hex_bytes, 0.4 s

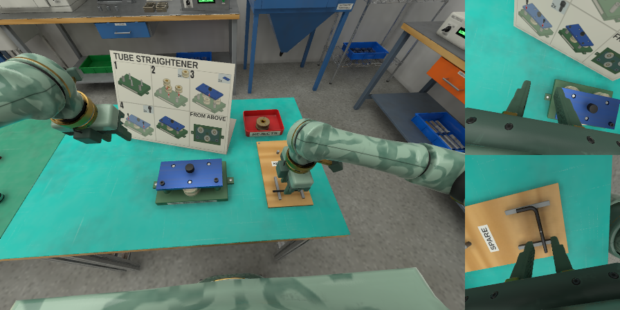R 160 497 250, 0 100 0, 7 0 -100, 28. L -294 355 316, -3 93 37, 100 1 6, 40. Base. Head -4 54. Camera 555, 0 81 59, 100 0 0

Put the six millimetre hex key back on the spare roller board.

7FB66557B9E97FC804BE3800800800800800800A26800800800800800
